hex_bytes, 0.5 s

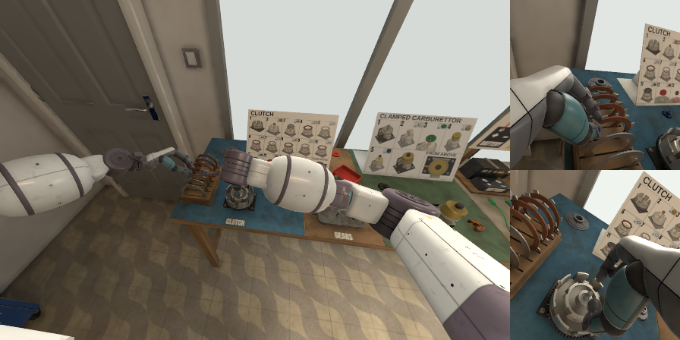R -60 539 436, -4 100 1, 14 0 99, 20, tips 24 29 133, 25 85 135, 9 54 82. L -292 537 529, 70 71 -3, -9 4 -99, 4, tips 21 -47 153, 30 -71 154, 6 -71 154. Base. Head 6 46. Camera 647, 0 72 70, 100 0 0

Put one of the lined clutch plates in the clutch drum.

80980273C800800800CF18008138008008008008008028498007E8808800800800FF480E7687CF8008787E18008387EE800800800800800
